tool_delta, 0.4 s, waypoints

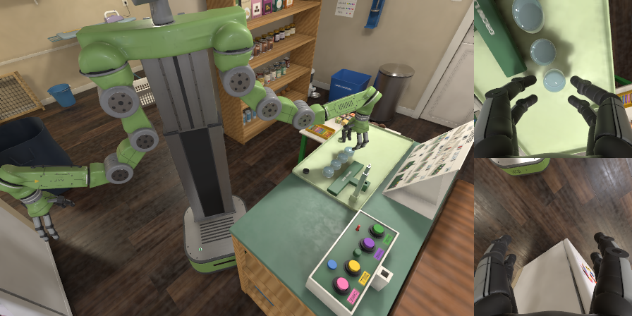R -764 746 481, 0 100 0, 13 0 -99, 126, tips 18 -74 147, 18 74 147, -18 74 147, -18 -74 147. L 522 772 875, -1 100 -1, -36 0 93, 53, tips 19 35 147, 18 -34 147, -18 -34 147, -18 34 147. Base. Camera 853, -5 69 72, 100 8 0

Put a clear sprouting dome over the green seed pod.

R500500500500500500500m500500500r500500500 L495502552500498498500t500500500i500500500m500500500r500500500 B500500500
